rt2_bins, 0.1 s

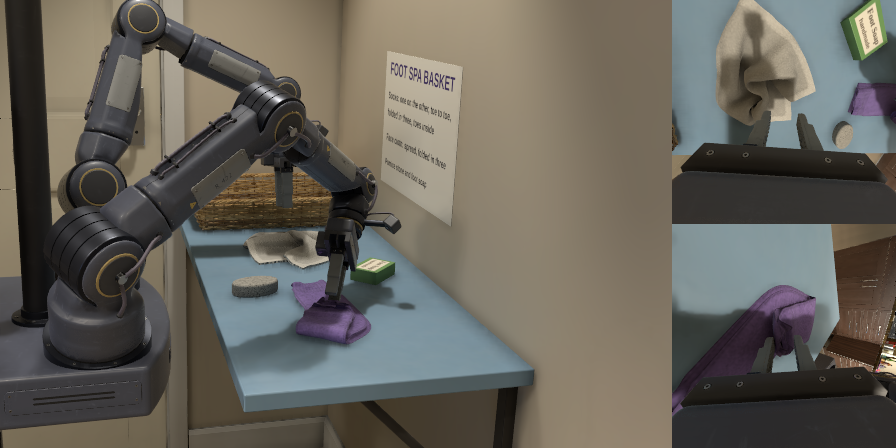R 457 -60 43, -33 -63 -70, -33 -62 71, 28. L 448 290 123, 1 -16 -99, 5 -99 16, 37. Base. Camera 58 -1382 538, 28 92 -26, 96 -28 4

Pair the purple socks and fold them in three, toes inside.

0 124 122 138 138 119 122 190 128 128 128 128 128 128 169 128 128 128
